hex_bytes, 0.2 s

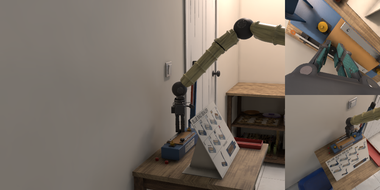R 198 591 1951, 0 100 0, -10 0 -99, 21. Base. Camera 691, -1 19 98, 100 3 0

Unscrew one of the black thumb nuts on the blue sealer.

8037F880780D7F16CFB80800800800
